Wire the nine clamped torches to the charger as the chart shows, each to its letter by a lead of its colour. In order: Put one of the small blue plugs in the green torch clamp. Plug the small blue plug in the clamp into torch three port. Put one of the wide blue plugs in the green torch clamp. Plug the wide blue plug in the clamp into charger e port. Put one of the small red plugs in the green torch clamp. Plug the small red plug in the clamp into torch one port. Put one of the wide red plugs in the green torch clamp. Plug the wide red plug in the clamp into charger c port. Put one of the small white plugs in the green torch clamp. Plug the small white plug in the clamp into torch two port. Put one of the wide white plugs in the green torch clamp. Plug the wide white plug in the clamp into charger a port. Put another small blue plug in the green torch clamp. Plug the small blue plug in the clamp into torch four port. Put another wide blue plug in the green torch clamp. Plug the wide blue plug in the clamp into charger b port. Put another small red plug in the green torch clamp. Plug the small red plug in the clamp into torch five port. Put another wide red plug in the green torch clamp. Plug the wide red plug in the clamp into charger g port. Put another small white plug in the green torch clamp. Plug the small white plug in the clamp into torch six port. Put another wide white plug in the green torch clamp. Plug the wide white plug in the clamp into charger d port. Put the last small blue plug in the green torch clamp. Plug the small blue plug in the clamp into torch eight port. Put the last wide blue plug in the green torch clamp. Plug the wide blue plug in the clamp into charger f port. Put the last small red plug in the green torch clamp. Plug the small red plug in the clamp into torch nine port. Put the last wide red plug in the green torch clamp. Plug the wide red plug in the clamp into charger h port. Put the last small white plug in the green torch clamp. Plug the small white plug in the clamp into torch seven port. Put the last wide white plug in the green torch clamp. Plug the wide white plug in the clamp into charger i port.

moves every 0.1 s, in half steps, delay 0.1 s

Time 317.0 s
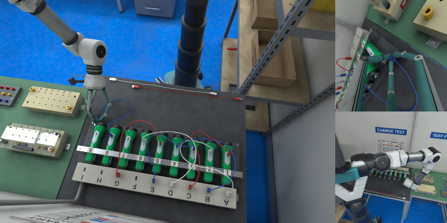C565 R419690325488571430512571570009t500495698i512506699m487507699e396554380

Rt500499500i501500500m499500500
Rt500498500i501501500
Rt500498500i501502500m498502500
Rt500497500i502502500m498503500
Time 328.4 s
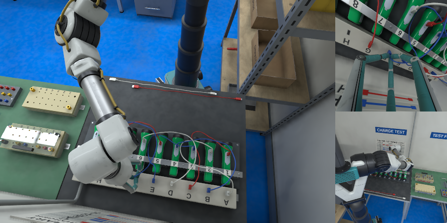C565 R469674265516599498597484484000t500488698i503502700m497501699e434598356

R500524506t500509497
R498526506
Ri485491493
hold
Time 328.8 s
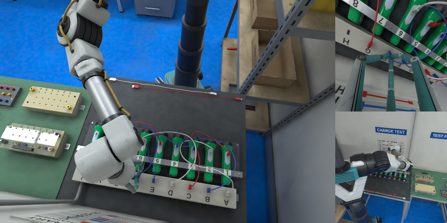C565 R469675264514599497598486485000t500489698i505503701m498501698e435598356

hold
R499516510t500507498m513493495
Rt500506498i485492493m512493496
R501506508t500505499i486492494m511494497
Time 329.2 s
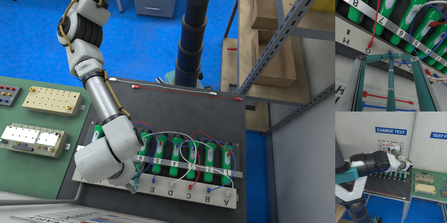C565 R469675264514599497598486485000t500489698i505502701m498501698e435598356

R500498506i487493494m510494497
R500496504t500503500i491496496m506497498
Rt500500501i502501498m496502500
Rt500497501i508504499m490506501
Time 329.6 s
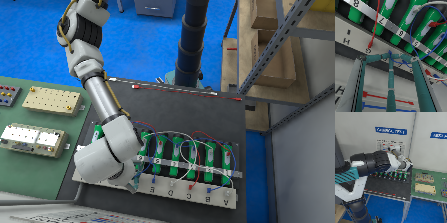C565 R469675265513599498598486485000t500488699i505503700m497501699e435598356

Ri509504500m490506501
Rt500497500i507504501
Rt500499500i502502500
hold
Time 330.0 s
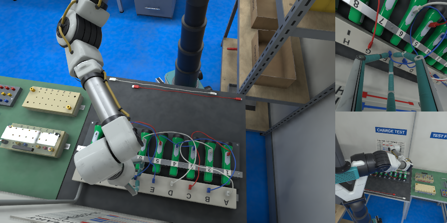C565 R469675265513599498598486485017t500485700i513507700m487507700e435598356

R500492504t500499500i501501500m499501500
R498470504498502498500
R495442508494502496500t500498500i502501500m498501500
R495418512487502491500
R500408522481502489500
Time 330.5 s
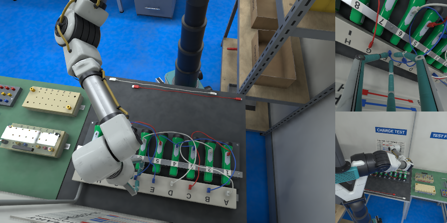C565 R468672265514599497598486484019t500484700i514508700m486508700e433597356

R517418537483506485500
R538434551487508483500
R565460569495514482500
R586480582503516482500
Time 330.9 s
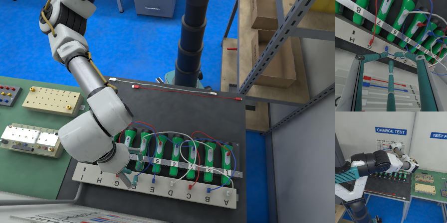C565 R470660268520597488596478484021t500483700i515509700m485508700e423594364

R601496591509520483500e495534540
R607504594511520483500e507542538
R612508598513520483500
R612508600515520483500
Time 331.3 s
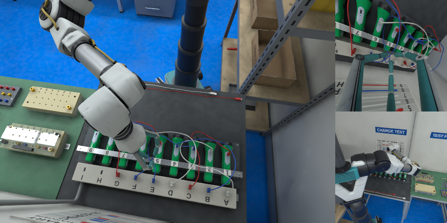C565 R485658281528595487592470474021t500483700i515509700m485508700e420598371

R612510600515520483500
R612512600515522483500
R612514600515522483500
R612516600515522481500e534560546
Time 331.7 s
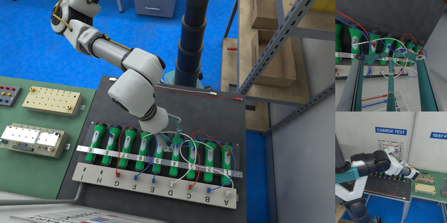C565 R503659296535593490585464462021t500483700i515509700m485508700e423605376

R612520600517524481500
R612524600517524481500
R610526598517526481500
R610528598516526479500
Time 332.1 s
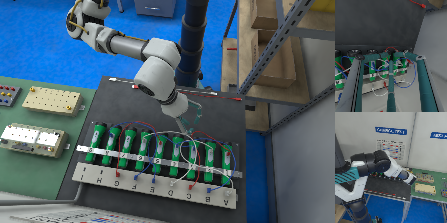C565 R520662311543590493575460448021t500483700i515509700m485508700e429615383

R610528598516528479500e554562576
R610528600516528479500e558562584
R610528600516528479500e563558590
R610530598516526479500e563554594
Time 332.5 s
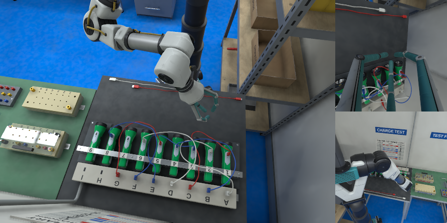C565 R540667328553585494560458433021t500483700i515509700m485508700e440627397

R610530598518526479500
R610530598518526479500
R607532596516528479500
R603534593516526479500
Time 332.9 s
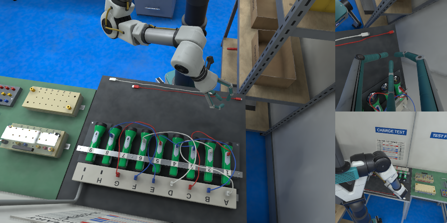C565 R556671341560580494547459422021t500483700i515509700m485508700e449633408

R590542581515526481500
R575550567515524483500
R556564546513522485500
R540570529511518485500
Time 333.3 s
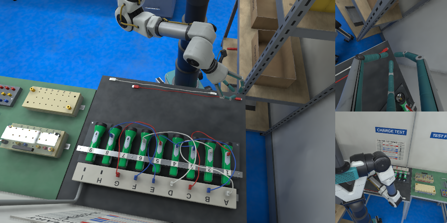C565 R571677354567574492531462413021t500483700i515509700m485508700e459637424

R523554514
R511532507
hold
R502502502
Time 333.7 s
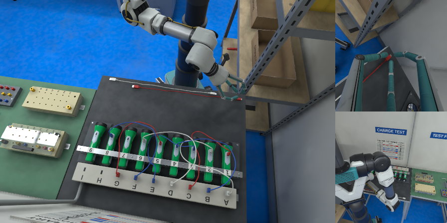C565 R576686357571570490522464409021t500483700i515509700m485508700e462637431

hold
hold
hold
hold
R502500500
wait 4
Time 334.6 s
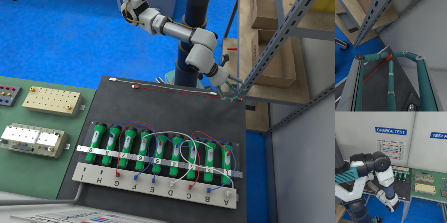C565 R576687357571569490522464409021t500483700i515509700m485508700e463637431

R510512493
R515524487500498500500
R515530487
R511528491
R504524498
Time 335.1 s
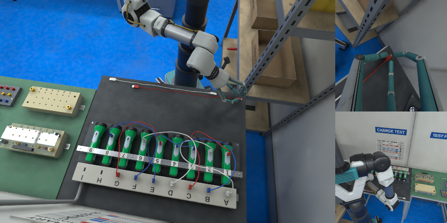C565 R578690355571569490522464409021t500483700i515509700m485508700e464638429

R502520502
hold
hold
Rt500503501i496497500m504497500
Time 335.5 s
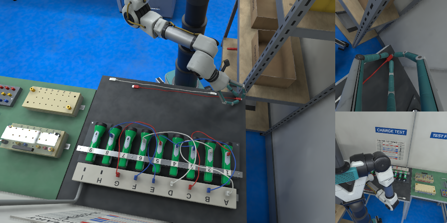C565 R578692355572569490522464409020t500484699i515509700m486509700e464638428

hold
R502510498t500503501i496497500m504496500
Rt500500501i496498500m500499500
Rt500498501i496498500
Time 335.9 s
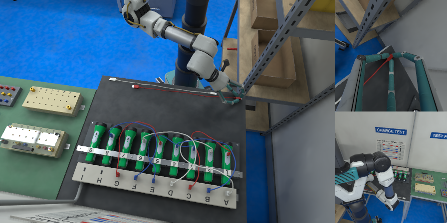C565 R578692356572569491523465409012t500488699i510506700m489507700e464638428

Ri496498500
R502508496i496498500
Ri496498500
Rt500501500i498499499m503497499
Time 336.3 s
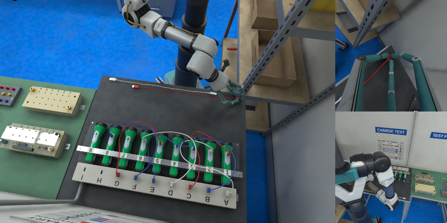C565 R578692355572569491523465409009t500487699i506503700m489507700e464638428

Rt500505499i494496497m508494497
Rt500506498i494496496m509494496
Ri494497498m508494497e476496474
Ri496498499e456492453
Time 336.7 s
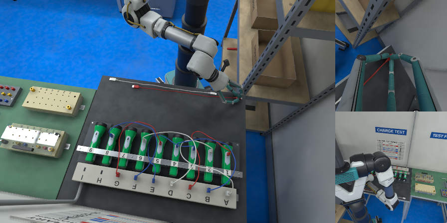C565 R578693355572569491523465409004t500488699i501501698m491507699e464638428

Re441488434
Re441486430
R500500498e449486438
R500492498e462486451
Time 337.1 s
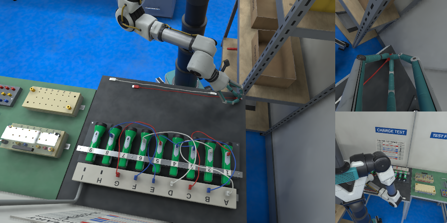C565 R578693355572569491523464409003t500488698i502500698m491507699e457637421

R496482494498510502500e481492489
R491470491498524500500i497499499m505494498e501498536
R481466485500538500500t500504499i499500500m503494498e516504577
R470470476500546500500
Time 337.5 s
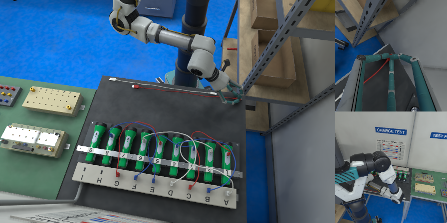C565 R578691354571570488519464409003t500488698i501500698m491507699e453635417

R464478469500552500500m504494498
R457484461500554500500i500500499
R453488457498556500500t500505499i499499499m506494497
R451488456498556502500i498499499
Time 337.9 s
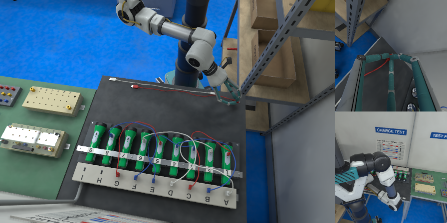C565 R572687348566570470495465407004t500488699i501500698m490506700e459636432

R451490456498556502500t500506499i497498499m507493497
R453490455500554502500t500506498
R455492455500554500500
R455494455500554500500m507492497e593486559
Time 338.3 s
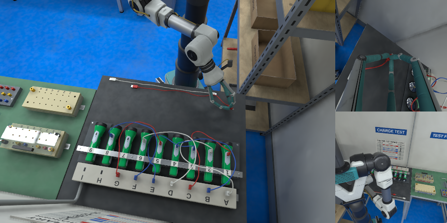C565 R564685340554570453468465412003t500488699i501500697m490506699e471635447

R452496453500556502500t500505498i499499499m506493497e577490538
R452500451500556502500m505493497e559496516
R452502447498556502500t500504499i501500501m504494498e544502497
R452504445498556500500e535506483
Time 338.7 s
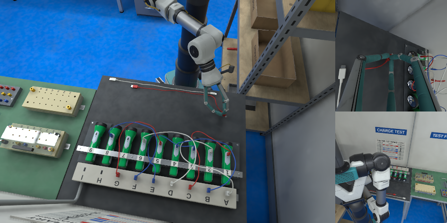C565 R555685332538570440444465424003t500488699i501500697m490506699e483634454

R452504443498556500500e528510470
R452504443498554500500e523514460
R452506443500554502500e531514456
R452506443500554502500e530514448
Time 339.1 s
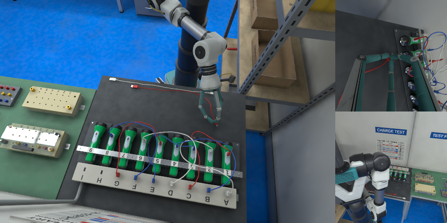C565 R546686322518570431425465444004t500488699i502500698m490506699e488635450

R451508441500556500500e538514443
R452508443500556500500e529514434
R463506455498544500500e520512442
R476500472e509508459
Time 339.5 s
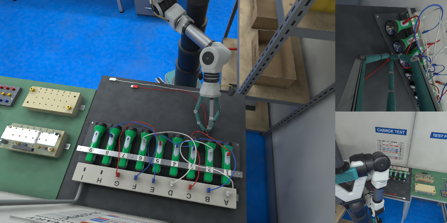C565 R537687313498570429412465468004t500488699i502500698m490506699e493638441

Re502504480
Ri498499499m506496498
R500498502500502500500
hold
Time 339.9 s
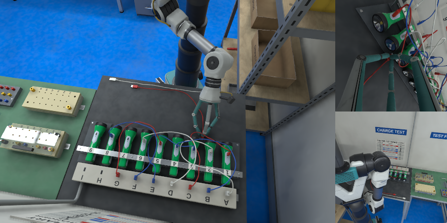C565 R533688309489570429409464479004t500488699i501500698m491507699e494639437

hold
R500502498496504500500
R501510492490508503500
R501514486490510503500
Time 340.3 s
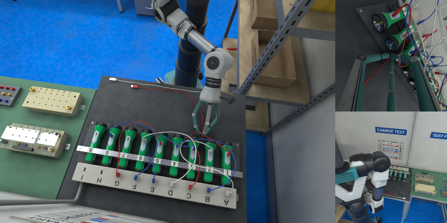C565 R533688309488570429409464480004t500488699i501500698m491507699e495639436

R501516486
R499512490496504500500t500503499i500501500m504496498
Rt500499500i506504501m500499499
R500502500t500496500i512507501m496501500
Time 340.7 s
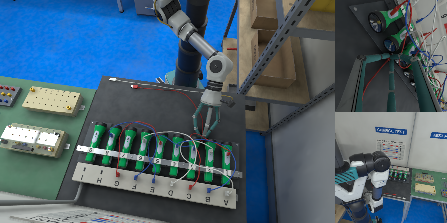C565 R533690307485567427408463485004t500488699i501500698m491507699e496639435

Ri512507501m495501500
Rt500495501m495501500
hold
R502494502t500495501
